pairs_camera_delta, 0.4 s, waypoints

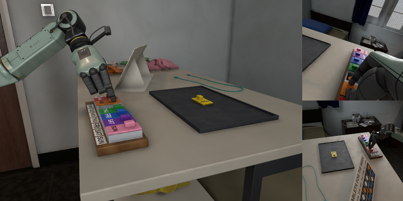R -121 -15 660, 36 87 35, 24 27 -93, 1, tips 20 41 148, 22 68 150, 8 54 76, -14 52 67. Base. Camera 230, -3 -96 -29

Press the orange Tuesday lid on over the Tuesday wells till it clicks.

position x=+4 y=+2 z=+1 rotation rx=+0.1 ry=-0.1 rz=+0.3 grip=-1 thumb thumb_x=+0 thumb_y=+13 thumb_z=-4 index index_x=+2 index_y=-14 index_z=-5 middle middle_x=+0 middle_y=-1 middle_z=+0 ring ring_x=+0 ring_y=+0 ring_z=+0 | base forward=+0 left=+0 turn_left=+0.0
